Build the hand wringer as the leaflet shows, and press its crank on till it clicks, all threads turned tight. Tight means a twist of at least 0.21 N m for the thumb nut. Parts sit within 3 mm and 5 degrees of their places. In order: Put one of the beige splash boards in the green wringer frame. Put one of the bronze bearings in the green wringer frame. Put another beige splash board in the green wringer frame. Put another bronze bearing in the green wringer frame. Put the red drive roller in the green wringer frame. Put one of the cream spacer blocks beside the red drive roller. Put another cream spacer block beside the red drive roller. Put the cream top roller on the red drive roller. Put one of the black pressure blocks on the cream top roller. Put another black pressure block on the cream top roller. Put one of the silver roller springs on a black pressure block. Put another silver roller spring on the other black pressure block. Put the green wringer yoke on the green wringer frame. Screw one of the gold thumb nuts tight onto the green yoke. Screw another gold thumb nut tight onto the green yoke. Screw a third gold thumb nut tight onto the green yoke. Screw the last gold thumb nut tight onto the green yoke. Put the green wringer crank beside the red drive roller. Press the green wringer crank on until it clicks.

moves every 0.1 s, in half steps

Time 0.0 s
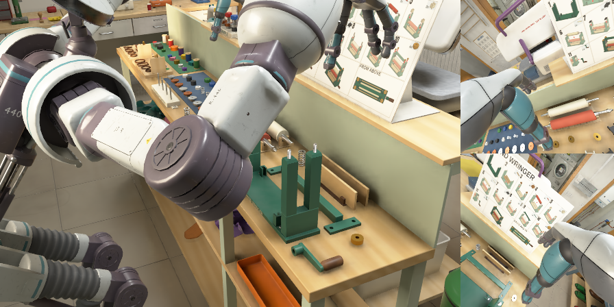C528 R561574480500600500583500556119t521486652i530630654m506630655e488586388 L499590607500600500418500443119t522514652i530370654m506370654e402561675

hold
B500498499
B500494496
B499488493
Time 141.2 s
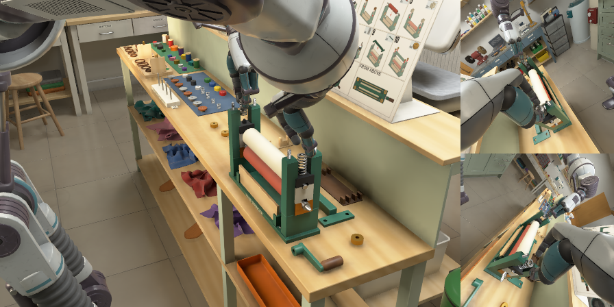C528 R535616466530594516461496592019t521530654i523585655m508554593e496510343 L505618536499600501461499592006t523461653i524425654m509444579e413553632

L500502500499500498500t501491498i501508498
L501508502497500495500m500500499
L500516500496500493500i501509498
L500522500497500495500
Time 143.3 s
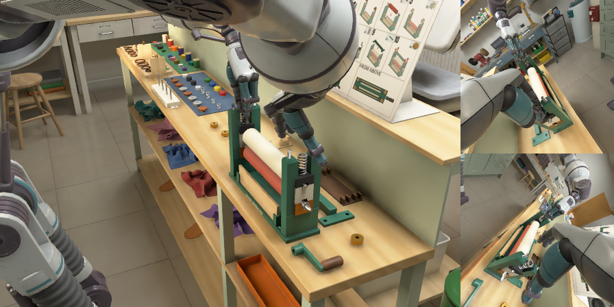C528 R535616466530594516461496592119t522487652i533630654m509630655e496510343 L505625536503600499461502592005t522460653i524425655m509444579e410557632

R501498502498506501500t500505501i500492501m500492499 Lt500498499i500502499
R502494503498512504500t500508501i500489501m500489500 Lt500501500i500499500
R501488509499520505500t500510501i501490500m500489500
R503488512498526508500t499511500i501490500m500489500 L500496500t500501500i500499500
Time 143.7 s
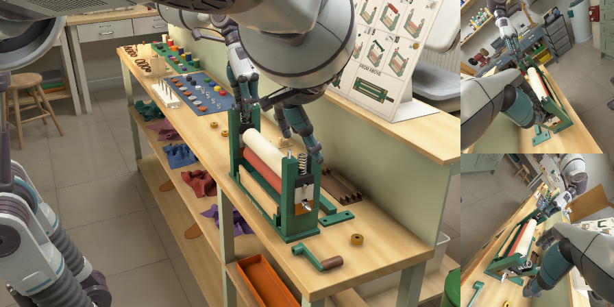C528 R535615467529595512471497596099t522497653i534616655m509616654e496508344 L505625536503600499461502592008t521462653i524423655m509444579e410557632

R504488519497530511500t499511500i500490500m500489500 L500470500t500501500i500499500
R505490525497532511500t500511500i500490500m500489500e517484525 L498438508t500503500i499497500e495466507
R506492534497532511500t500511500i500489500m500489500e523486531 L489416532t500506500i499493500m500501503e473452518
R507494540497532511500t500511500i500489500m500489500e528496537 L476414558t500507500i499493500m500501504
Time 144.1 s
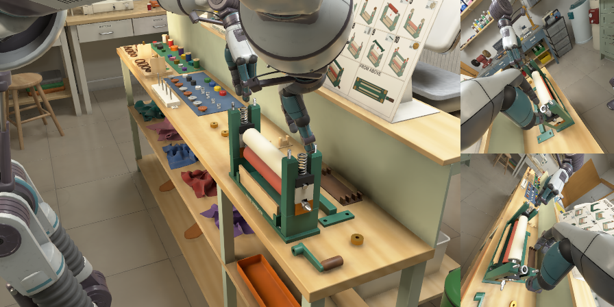C528 R536613472523597504493497600072t521510653i534603655m509602654e500505349 L504612540503600499461502592014t521466653i523418655m509445581e408551634

R508496549495532512500t500511500i500489500m500489500e534508538 L464442584t500504500m500501509
R510498557496534509500t500510500i500489500m500489500e537524539 L460474598t500502500m500500506
R512502565496534509500t500510500i500489500m500489500e541540538 L466504585m500499505
R515506565497534511500t500509500i500494500m500495500e541550543 L479514559m500500503
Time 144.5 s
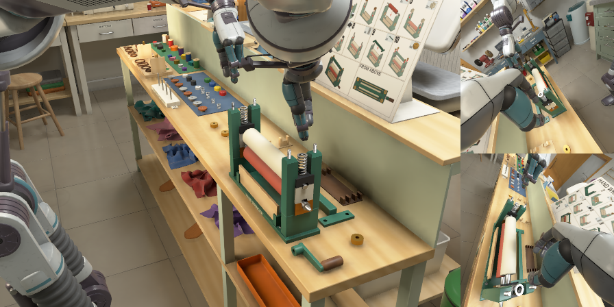C528 R538613484515599496516501599046t521523653i534589655m509588654e507509358 L496607557503600499461502592018t521469653i522415655m509445588e393546639

R517514560497534511500t500505500i500499500m500499500e541550546 L491512528m500500503
R516520555498534508500t500504499i500496499m500497499 Lm500500503
R512530551498534508500t500499500i500498500m500499500
R510532549500534507500t500502500i500498500m500498500 Lm500500502
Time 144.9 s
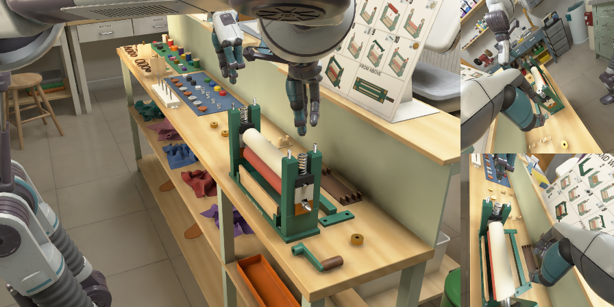C528 R540617495507599491539505592039t521527653i534586655m509587654e516517369 L495608559503600499461502592018t521469653i522415655m509445591e390547640

R509538543500534507500t500503500i500499500
R509546539498532508500t501513498i499494499m500494499
R510552533498532508500t500502500i500499500m500499500
R511556531497534506500t500504500i500499500m500498500e524532558
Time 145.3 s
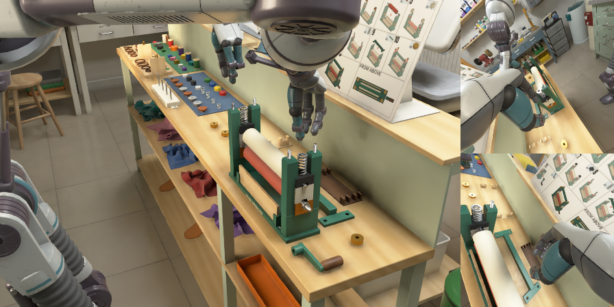C528 R542627503498599489559510580030t522534652i533583654m509584654e522523380 L495608559503600499461502592018t521469653i522415655m509445592e390547640

R509560527497534506500t499496501i500503501m500503501e522534554
R506560526497534506500i500502500e520538553
R507566524498534508500e518546550
R510564524499534505500e513546550
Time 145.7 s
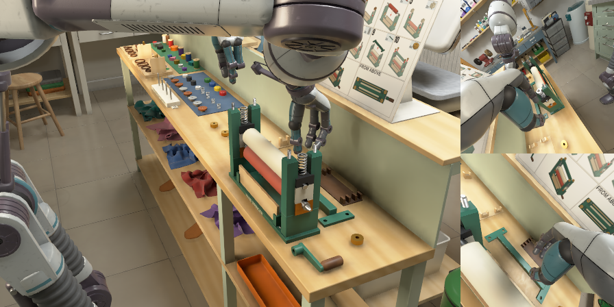C528 R544640508489599489576515563034t521531653i533585654m509586655e526531392 L495608559503600499461502592018t521469653i522415655m509445592e390547640

R509566523497534506500t500499500e512546551
R506566522497532506500e510546549
R504564519499528505500e507544544
R505558516498524504500
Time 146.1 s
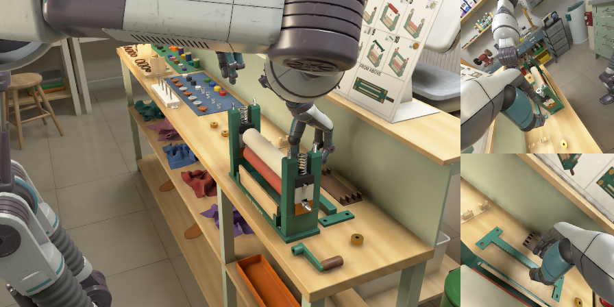C528 R544653512482598490587520544035t521530653i533585654m509586655e528541402 L495609559503600499461502592018t521469653i522415655m509445592e390547640

R507544512499518503500
R502540508499510503500
R500530500500504500500
R500520500
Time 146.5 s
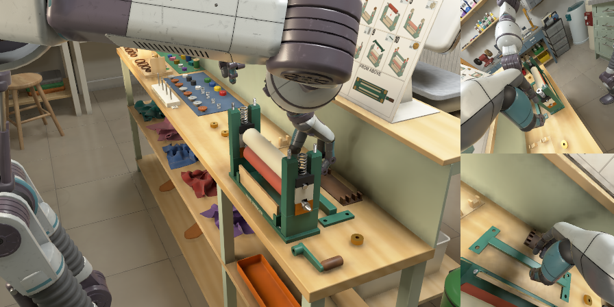C528 R545660514480598491590522538035t521530653i533585654m509586655e528546406 L495608559503600499461502592018t521469653i522415655m509445592e390547640

hold
L500500500
hold
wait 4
R499500498
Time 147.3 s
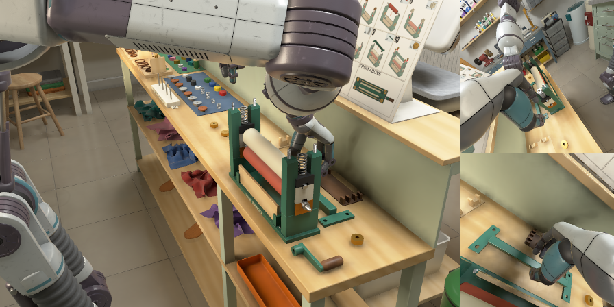C528 R545661514480598491590522539035t521530653i533585654m509586655e528547406 L495608559503600499461502592018t521469653i522415655m509445592e390547640

hold
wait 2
Lt500501500i500498500m500500501
Lt500511502i500487502m499499511
Lt500526502i505472502m497483542
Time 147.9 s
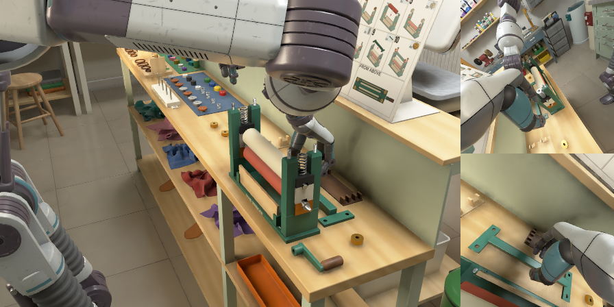C528 R545661513480598491590522539035t521530653i533585654m509586655e528547406 L495608559503600499461502592028t521475654i523406657m508445600e390547640

Lt500536500i509463499m497451557
Lt500534497i509472497m501429546
Li507483496m503449519
Lm503471502
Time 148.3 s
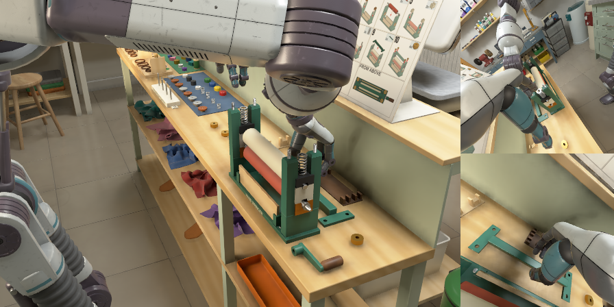C528 R545661513480598491590522539035t521530653i533585654m509586655e528547406 L495608559503600499461502592116t521512652i533372654m508379655e390547640

Lm501488499
hold
Lt500495501i500503501m500502500
R501510502 L499506505500502500500t500491501i500508501m500508500
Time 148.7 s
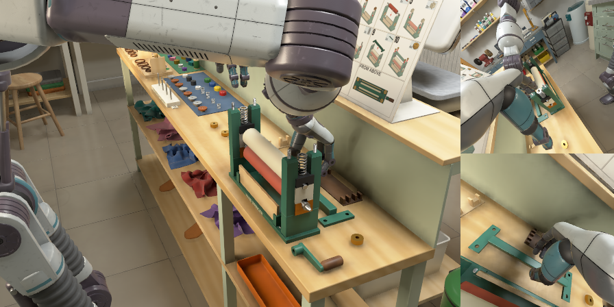C528 R545661513481598491590522539035t521530653i533585654m509586655e528547406 L495608559503600499461502592118t521511653i534372654m509373654e390547640

R499522503m500499500e501508509 L496514516500504500500t500489501i500511501m500511500
R499530503501502502500t500501500e502514511 L493524527500506500500t500489500i500511500m500511500
R501528502t501509498i500496499m500495498e500514507 L491530536500510500500t500490500i500510500m500511500
R502524499t500502500i500499500m500498500 L489536541501512502500t500490500i500510500m500511500
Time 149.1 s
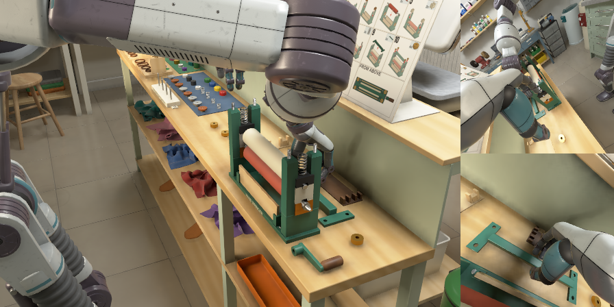C528 R545667514480598491590522538028t522535652i533583654m509583654e528550408 L493614565503600499466502594090t521497653i534387655m509387654e388548640

R500520500t500503500i500497500m500495500 L490536546501512502500t500489500i500511500m500511500
R498516501i500498501 L489540548500514500500t500489500i500511500m500511500
Rt500502500i500496500m500495500 L487544549500514500500t500488500i500511500m500511500
Rt500503500i500496500m501500500 L488542551503514501500t500489500i500511500m500511500
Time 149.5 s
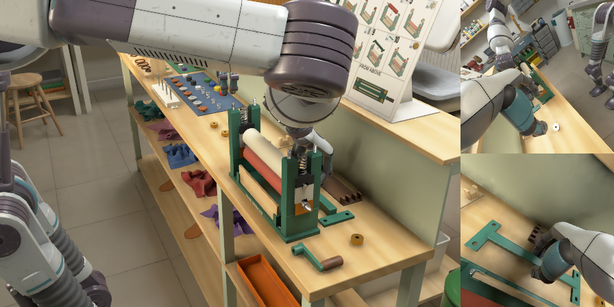C528 R545669514480598491590522538024t522535653i533580654m509579655e528552409 L491622575502600499475502597062t521483653i533401655m509401654e385551640

R500500500i500495500m500501500 L487542549503514501500t500490500i500511500m500511500
Rt500503500i500496500 L487542549501514502500t500491500i500505500m500504500
Rt499500500i500499500m500499500 L487542549501512502500t500498500i500505500m500504500e496506500
Rt501512497i499494498m500493498 L489542548501512502500t500498500i500504500m500503500e497504499
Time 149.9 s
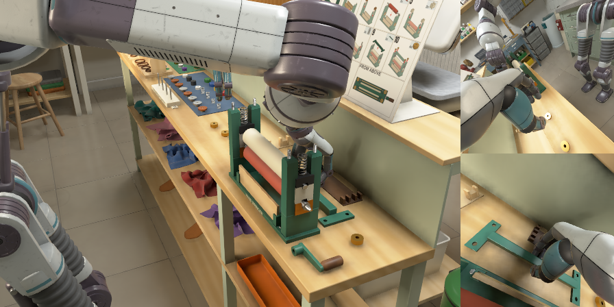C528 R545669514480598491590522538022t521537653i534579655m509580654e528552408 L488630585502600499485501599045t521475653i533409655m509409654e383553640

Rt502524492i498488496m499487495 L489540548502514499500t500501500i500501500m500501500e499506498
Rt503530489i498485495m499485494 L489540548502514499500t501490498i500504499m500504499e501510497
Ri498485495 L487542549501514502500t500499500i500501500m500501500e501514497
Ri498484495m499486494 L487542549501514502500t500496500i500503500m500502500e505512497
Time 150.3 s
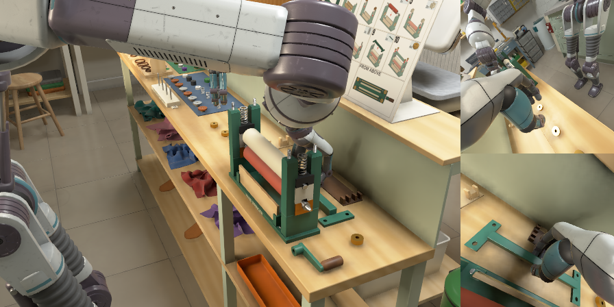C528 R545669514480598492590522538017t522540652i534577654m509577654e527552408 L485639595501600499495501600038t522471653i533412654m509412654e383555639

Rt503529489 L487542549503514501500t501488498i499507499m500506499
L487542549503514501500t500501500i500499500m500500501
L487544549501514502500
L487542549501514502500
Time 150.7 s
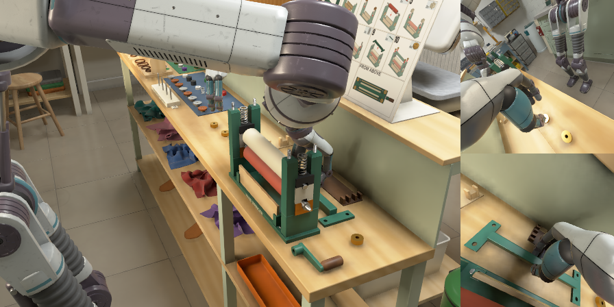C528 R545669514480598492590522538017t521539652i534577654m509577654e527552408 L483648606501600499505501600037t521470653i533413654m509413655e384558638

L489540548503512501500
L489540548503512501500
L488542547503514501500e514508496
L489540544500512500500
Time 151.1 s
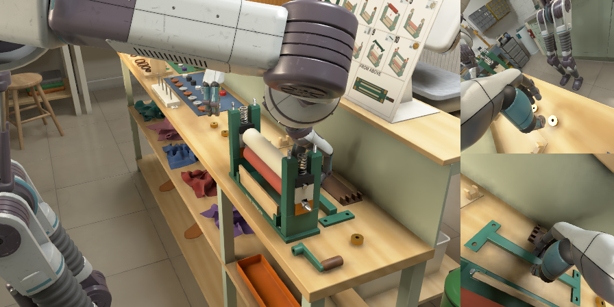C528 R545669514480598492590522538017t521539652i534577654m509577654e527552408 L480656615501600500514500599039t521472653i533412654m509412655e386561637

L491538536500510500500
L494536525503506501500
L496532514503504501500
L498526508
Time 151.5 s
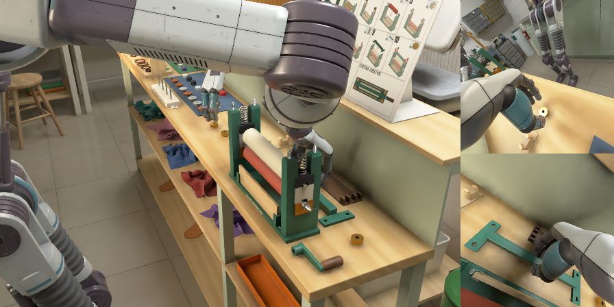C528 R545669514480598492590522538017t521539652i534577654m509577654e528552408 L479663620500600500518500598039t521472653i533412654m509412655e389563636

L499520503
L501510502
L500504500
hold
hold
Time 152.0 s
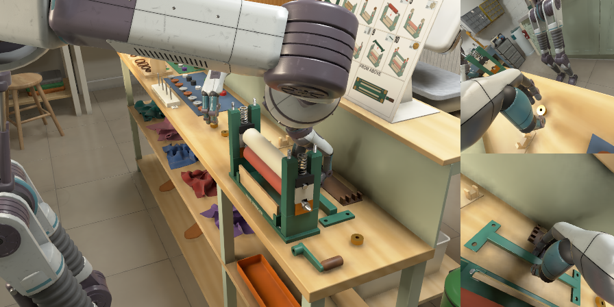C528 R545669514480598492590522538017t521539652i534577654m509577654e528552408 L479665620500600500518500598039t521472653i533412654m509412655e389565636

R500472500 L500508500m500501499
R499442503e504464491 L500518500t500501500
R494408510500502500500e507446491 L500520500t501493500i500503500m500504499
R485386518e507438496 L500518500t500500501i500501500m500501500
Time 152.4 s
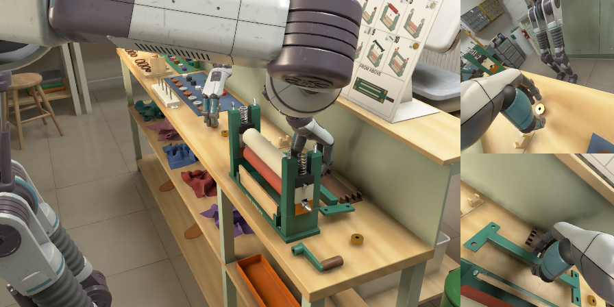C528 R545660515480598492590521537016t521541652i534577655m509577654e528546407 L479667620500600500518500598038t521471653i533412654m509414654e390566635

R477376525498504501500e506436499 L497518499t500497500i500504500m500503500
R476372526498504501500e504434502 L497514499t500496500i500506500m500505500
R475372524498504501500e502434503 L498508501t500492500i500509500m500509500
R472374516498504501500e501434497 L499506498500502500500t500491500i500504500m500504500
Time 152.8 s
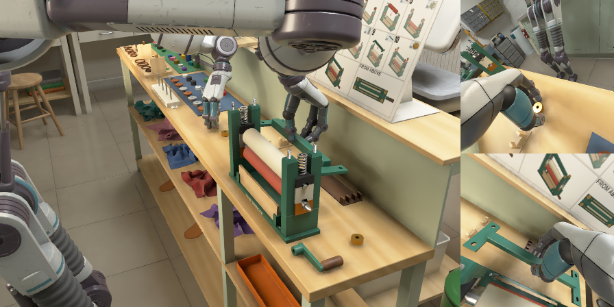C528 R540635519480598492591521535016t521541652i534577655m509578654e529534406 L479670621500600500518500598026t522466653i534419654m509420654e391567635

R470376504e497434488 L499502498t500497500i500505500m500504500
R465378488501498502500e492432475 Li500501500m501500500
R455388464501494502500e486438448 Lt501490497i499506498m500506498
R446410439498492501500t504528490i497483494e480452431 Lt502477492i498511496m499510496
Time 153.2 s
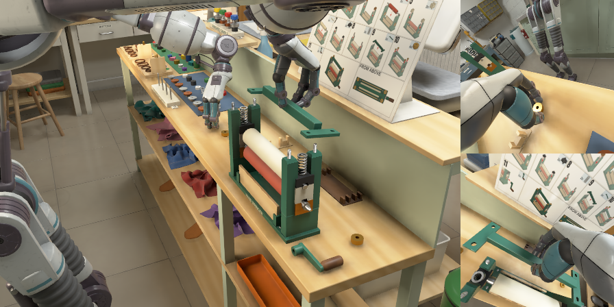C528 R533611517480598493591521536016t521541652i534577655m509578654e528521400 L479671621500600500519500598020t522462653i534422654m509422654e391567635

R441450423e477476421 Lt503469488i498514495m499514494
R445486421e477494425 Lt503471489
R458518441499500503500e484510449 Li498515495m500513494
R477528469e492516475
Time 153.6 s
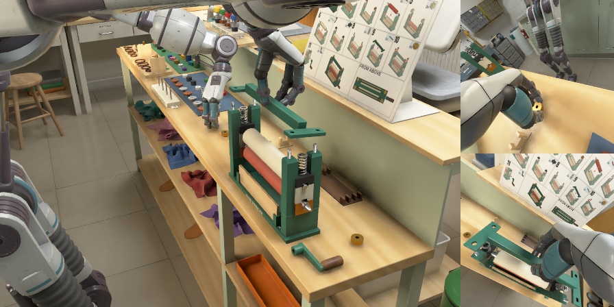C528 R522607503480598492590521537016t521541652i533577655m508578654e523519386 L478671620500600500519500598015t522459652i534423654m509424653e391567635

R494518490e498508492
hold
hold
hold
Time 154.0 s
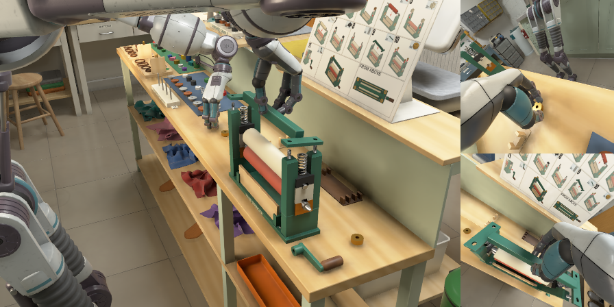C528 R521610501480598492590522537016t521541652i533577655m508578654e523520385 L479671620500600500519500598015t522459652i534423654m509424653e391567635

hold
hold
hold
L497500499
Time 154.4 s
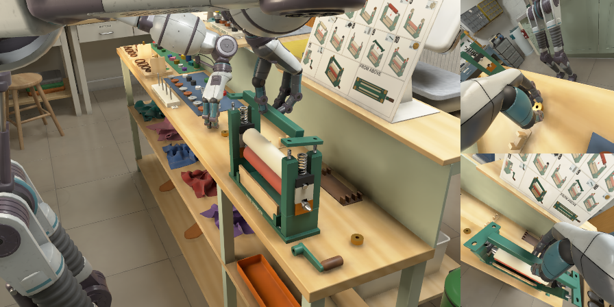C528 R521610501480598492590522537016t521541652i533577655m508578654e523520385 L479671620500600500519500598015t522459652i534423654m509424653e391567635

hold
hold
hold
hold
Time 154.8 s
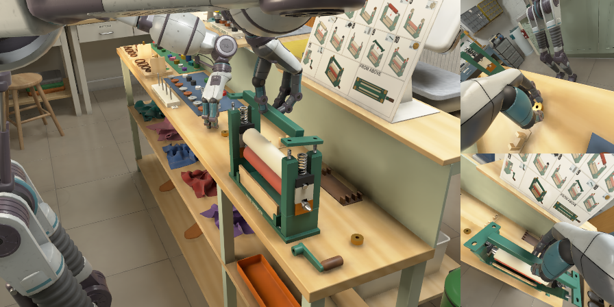C528 R521609501480598492590522537016t521541652i533577655m508578654e523520385 L478671620500600500519500598015t522459652i534423654m509424653e391567635

R495500499505500485500
R492502498513500474500
R489504497510498478500
hold
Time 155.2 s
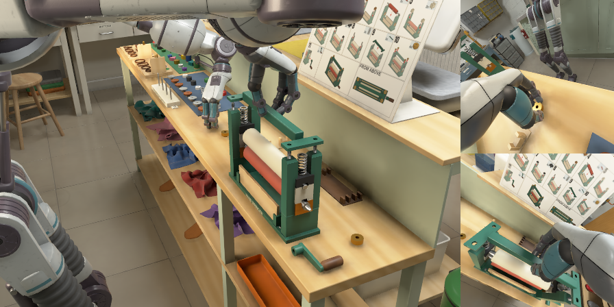C528 R520611501493600497592508539016t521541652i533577655m508577654e523523383 L478671620500600500519500598015t522459652i534423654m509424653e391567635

R497502499
R500504500
R500504500 Lt504473490i497515495
R500500500
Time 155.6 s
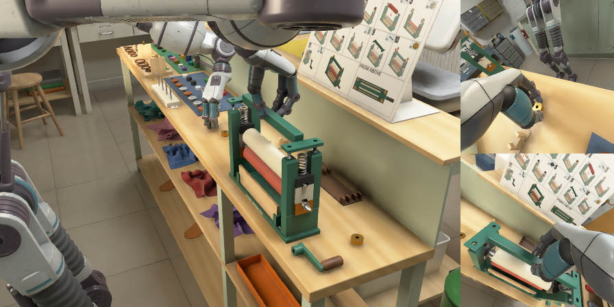C528 R520612501492600497592508539016t521541652i533577655m508577654e523523383 L479671620500600500519500598015t522459652i534423654m509424653e391567635

hold
R499500498500502500500
R500502500
R500502500500500500500
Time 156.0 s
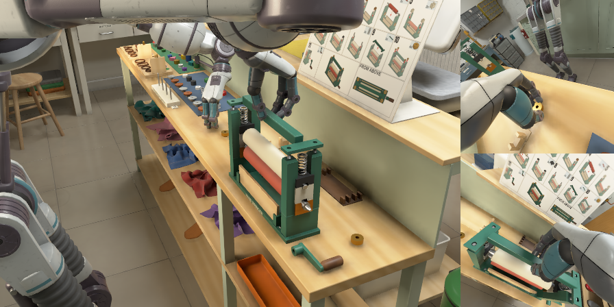C528 R520613501492600497592508538016t521541652i533577655m508578654e523524383 L478671620500600500519500598015t522459652i534423654m509424653e391567635

hold
hold
R498496501
Re500494500
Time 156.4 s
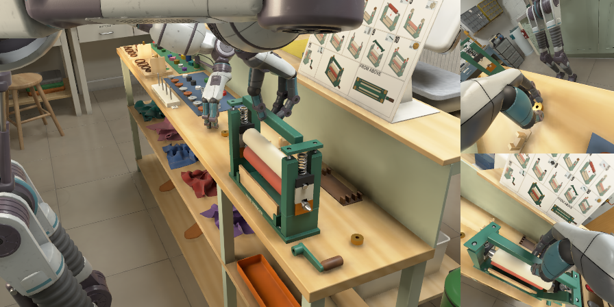C528 R520613501492600497592508539016t521541652i533577655m508577654e523524383 L478671620500600500519500598015t522459652i534423654m509424653e391567635

hold
hold
R500506500502500499500
R502512499501498497500
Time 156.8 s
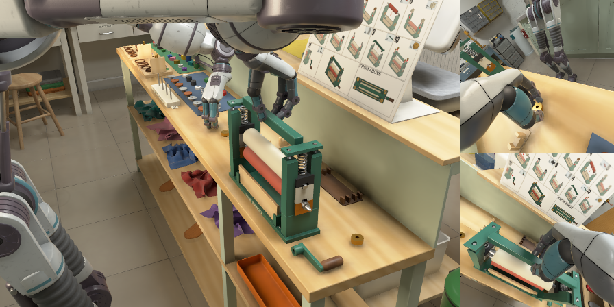C528 R520614501493600498592508539016t521541652i533577655m508577654e523524383 L478671620500600500519500598015t522459652i534423654m509424653e391567635

R501516497
R500512500
hold
hold
R500498500
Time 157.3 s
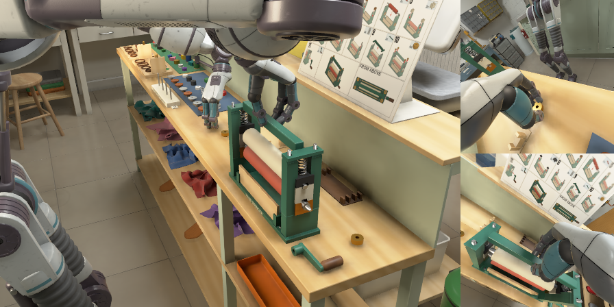C528 R521617501494600497592507539016t521541652i533577655m508577654e523526384 L478671620500600500519500598015t522459652i534423654m509424653e391567635

hold
R499502498t502521493i498487495m500490496 L500494500
R500502500t501507498i500495499m500496499 L500470496
R500500500t500499500i500501500m500501500 L505442488e488470512
L515420463e494464513
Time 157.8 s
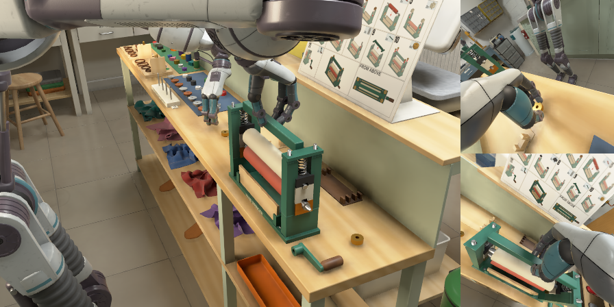C528 R521617501494600497592507539019t521539653i533578655m509578654e523526384 L479665619500600501519499598015t522459652i534423654m509424653e389564636

Ri500501500m500501500e501494502 L529412434e505468509
Rt500499500i500501500m500501500 L536408416e512474505
R500494500t500497500i500503500m500503500 L539404412e520474502
R499472498t500493500i500506500m500507500 L540406409498498501500e526476501
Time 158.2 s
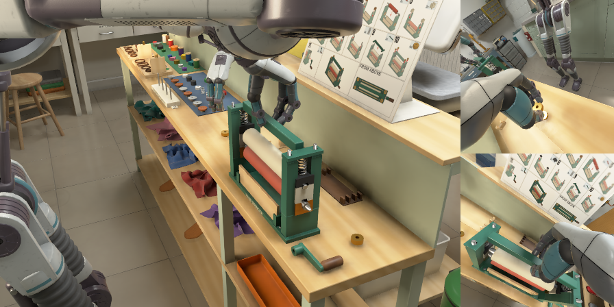C528 R521617501493600497592507539023t521537653i533580655m509580654e523526384 L485647604500600501519499598015t522459652i534423654m509424653e391558637

R499444491t500493500m500506500 L540406409e533478497
R498420469m500503500 L540408409e539480496
R497410444 L539408408e544480493
R498408425 L539418401e552484490
